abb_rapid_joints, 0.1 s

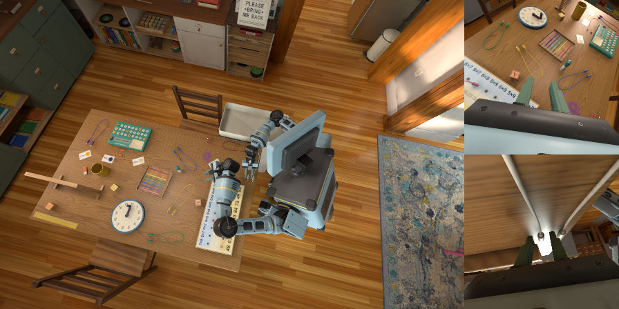R joints 98 33 -92 115 -87 48 139, 351 30 16, -27 65 -71, -92 -39 0, 32. L joints 147 35 -101 112 -113 101 -71, 573 220 279, 57 42 -71, 61 -80 1, 32. Torso joints 332. Base. Camera 346 414 1417, 13 -32 -94, -89 -45 4
T_ROB_R: MoveAbsJ [97.6,32.6,-91.5,114.7,-87.3,48.0,139.0], vmax, fine, tool0;
T_ROB_R: g_MoveTo 31.6;
T_ROB_L: MoveAbsJ [146.5,35.2,-101.1,111.5,-112.8,101.1,-71.5], vmax, fine, tool0;
T_ROB_L: g_MoveTo 32.3;
Set_torso [331.5];
Set_base [0.0,0.0,0.0];

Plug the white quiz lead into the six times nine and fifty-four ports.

T_ROB_R: MoveAbsJ [97.4,32.5,-91.6,114.5,-87.4,47.9,138.8], vmax, fine, tool0;
T_ROB_R: g_MoveTo 0.0;
Set_base [0.2,0.1,0.0];
